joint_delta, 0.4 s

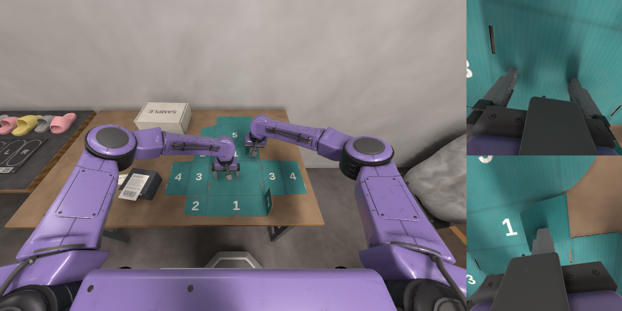R joints 88 21 71 69 -71 -71 69, 628 -94 53, 20 7 -98, 1 -100 -7, 0. L joints 95 12 57 82 -60 -69 85, 504 32 15, 0 0 -100, 0 -100 0, 93. Torso joints 744. Base. Head 0 53. Camera 121 1 672, 61 0 -79, 0 -100 0

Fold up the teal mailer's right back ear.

R551590544561592425468500 L501504501504502497500501 B500500500
